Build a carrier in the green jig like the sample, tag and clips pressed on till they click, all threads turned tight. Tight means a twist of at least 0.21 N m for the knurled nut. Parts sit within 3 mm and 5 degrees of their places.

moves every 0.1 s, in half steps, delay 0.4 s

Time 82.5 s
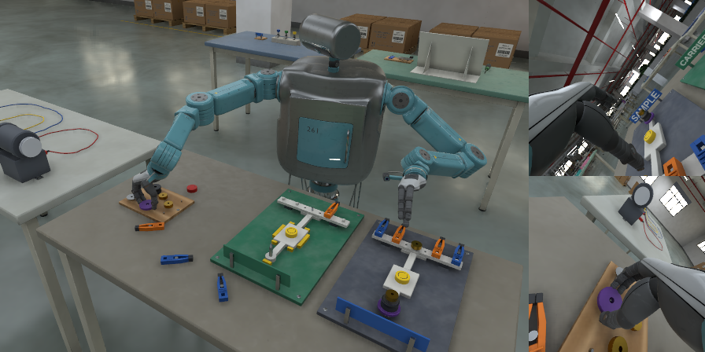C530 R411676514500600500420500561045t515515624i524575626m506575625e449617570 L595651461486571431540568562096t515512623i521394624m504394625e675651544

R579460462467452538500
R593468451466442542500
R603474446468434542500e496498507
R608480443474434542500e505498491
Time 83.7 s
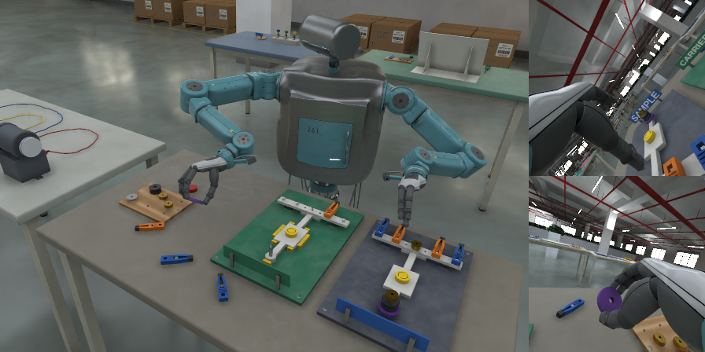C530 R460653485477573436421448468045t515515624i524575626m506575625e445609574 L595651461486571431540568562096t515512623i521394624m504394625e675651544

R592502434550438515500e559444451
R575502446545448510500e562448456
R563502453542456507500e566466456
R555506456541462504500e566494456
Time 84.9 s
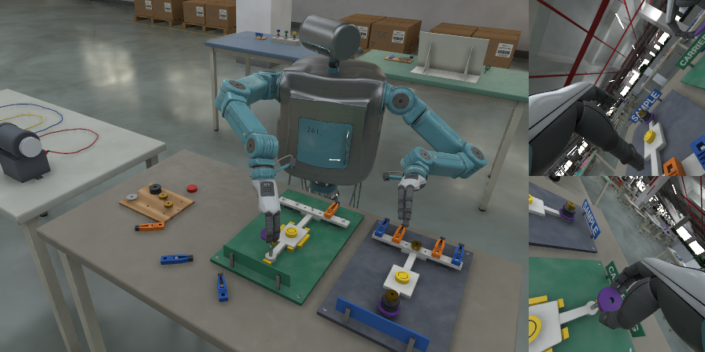C530 R509660455501600499512499401045t515515624i524575626m506575625e480604547 L596651461486571431540568562096t515512623i521394624m504394625e675651544

hold
hold
hold
R498498499
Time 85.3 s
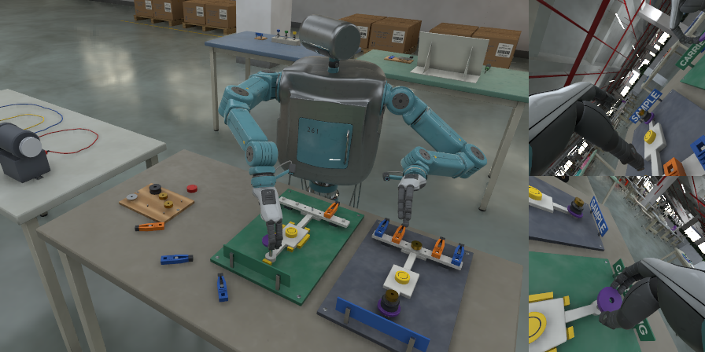C530 R509663455501600500514499401045t515515624i524575626m506575625e480605547 L596651461486571431540568562096t515512623i521394624m504394625e675651544

hold
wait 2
R500498500501500503500
R501498498503500503500
R501500498t499509499i500495499
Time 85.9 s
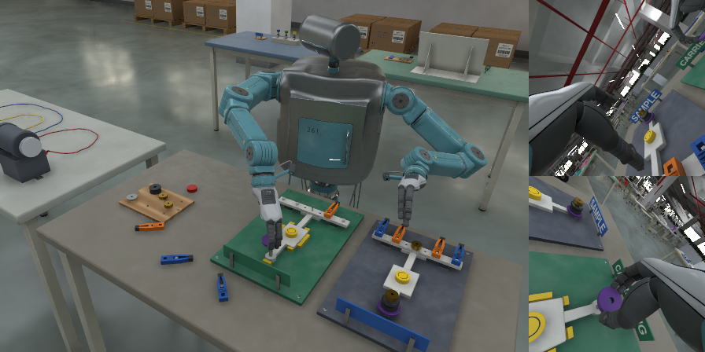C530 R508662455501600499514499401045t515515624i524575626m506575625e480605547 L595651461486571431540568562096t515512623i521394624m504394625e675651544

R501508498
R500512500
R500512500
R500510500
R500512500t502508499
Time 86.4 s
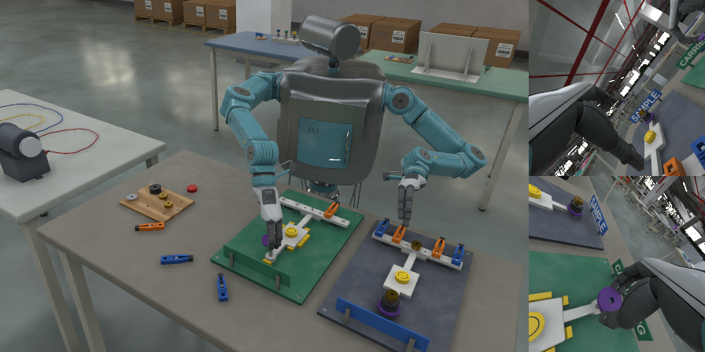C530 R508662455500600501514501401044t515515624i524574625m506575625e482605546 L596651461486571431540568562096t515512623i521394624m504394625e675651544

R500512500
R500512500
R500512500
R500512500
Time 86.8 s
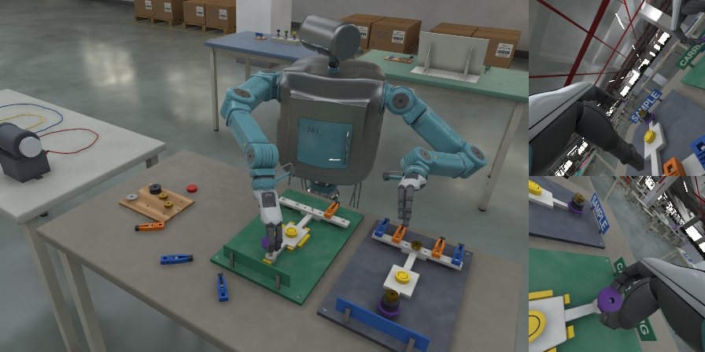C530 R508665455500600501514501401044t514515624i524574625m506575625e482606546 L595651461486571431540568562096t515512623i521394624m504394625e675651544

R500512500
R500500500
hold
hold
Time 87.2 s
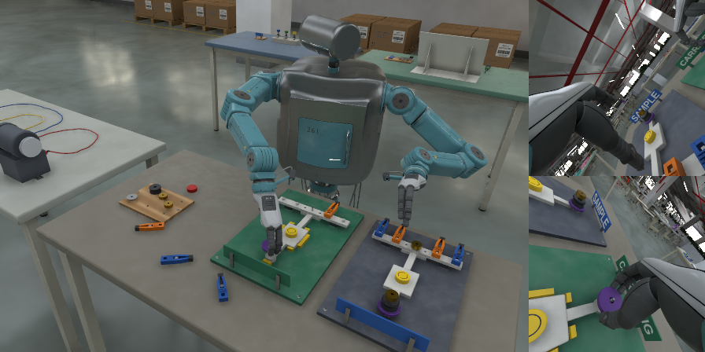C530 R509667455500600501514501401045t515515624i524574625m506575625e482608546 L595651461486571431540568562096t515512623i521394624m504394625e675651544

hold
hold
hold
R498498499501500498500
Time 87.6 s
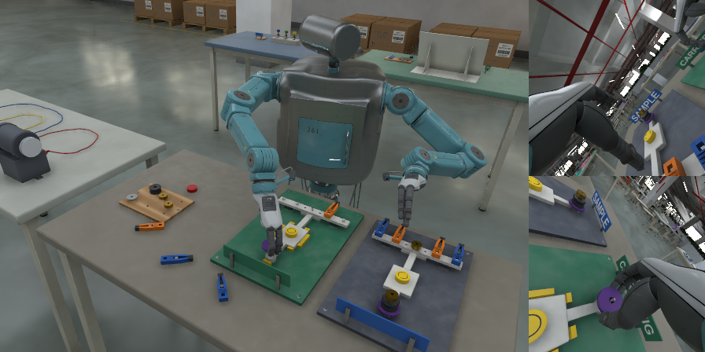C530 R509667454500600501514501401045t515515624i524574625m506575625e482608546 L595651461486571431540568562096t515512623i521394624m504394625e675651544

R497496497505500489500
R495498496510502482500
R498504499
R500508500501500496500
R500510500
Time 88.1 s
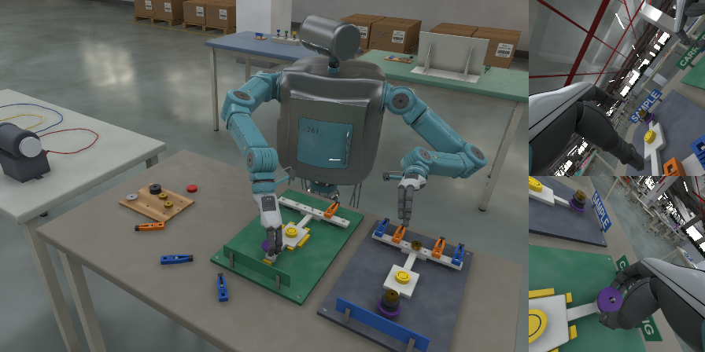C530 R508667454503600502514502401045t515515624i524574625m506575625e482609546 L595651461486571431540568562096t515512623i521394624m504394625e675651544

R500512500
R500512500
R500512500
R500512500
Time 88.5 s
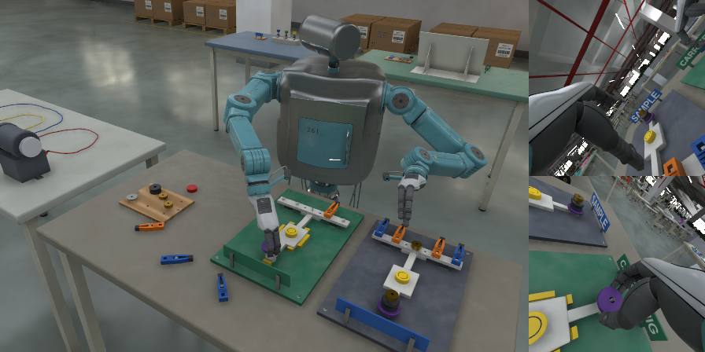C530 R508668454508600505513504401044t515515624i524574625m506575625e483611546 L595651461486571431540568562096t515512623i521394624m504394625e675651544

R500512500
R500512500
R500512500
R502510501
